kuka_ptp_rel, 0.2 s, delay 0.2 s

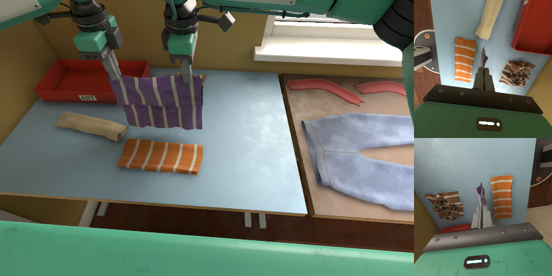R joints 107 6 -95 86 -74 88 -11, 550 87 249, 0 0 -100, -100 0 0, 2. L joints 102 54 -89 108 100 -98 -35, 549 275 248, 0 0 -100, 100 0 0, 2. Torso joints 552. Base. Head 4 54. Camera 128 7 573, 58 4 -81, 7 -100 0

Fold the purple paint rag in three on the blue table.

R: GRIP(3.0)
L: GRIP(3.0)
